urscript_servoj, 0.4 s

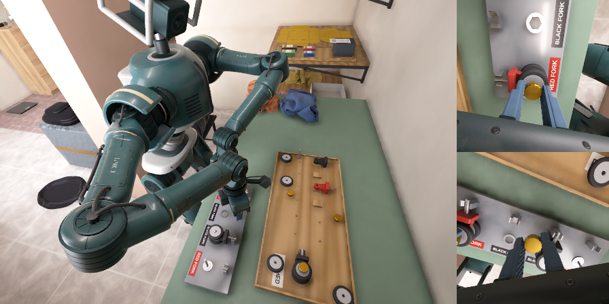R joints 98 67 -114 134 -100 75 -149, 317 -247 109, 0 0 -100, 60 -80 0, 25. L joints 95 -13 -111 101 -89 68 -164, 253 -124 82, 0 0 -100, -99 13 0, 25. Torso joints 410. Base. Camera 451 -583 703, -28 67 -68, 94 32 -7
servoj([1.7059, 1.1679, -1.9938, 2.3354, -1.7420, 1.3175, -2.6047]) # right
rq_move(198) # right
servoj([1.6536, -0.2347, -1.9287, 1.7644, -1.5576, 1.1871, -2.8609]) # left
rq_move(198) # left
set_torso([0.410])
set_base([0.000, 0.000, 0.0000])

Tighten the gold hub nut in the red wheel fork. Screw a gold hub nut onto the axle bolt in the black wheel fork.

servoj([1.6855, 1.4838, -2.0427, 2.4684, -1.8471, 1.3489, -2.7731]) # right
rq_move(228) # right
servoj([1.6538, -0.2333, -1.9293, 1.7664, -1.5598, 1.1851, -2.8646]) # left
rq_move(228) # left
